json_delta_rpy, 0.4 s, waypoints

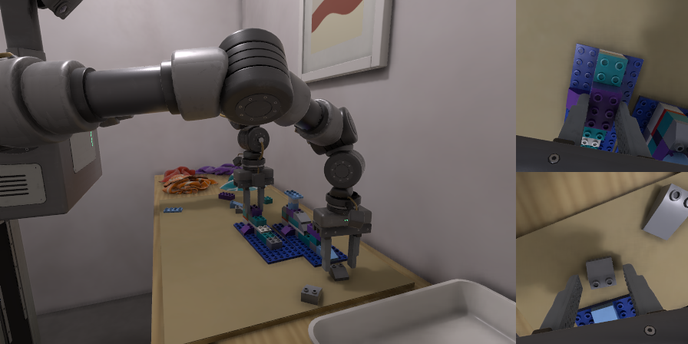R 647 -290 45, -1 0 -100, -99 12 1, 50. L 554 9 82, 0 0 -100, 100 7 0, 31. Base. Camera 302 -756 361, 32 92 -20, 94 -33 -1

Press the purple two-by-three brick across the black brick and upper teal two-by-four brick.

{"right": {"position": {"x": 0.0, "y": 0.0, "z": -14.0}, "rotation": {"roll": 0.0, "pitch": 0.0, "yaw": -0.5}}, "left": {"rotation": {"roll": -0.5, "pitch": 0.1, "yaw": 0.3}, "grip": 0.00}}
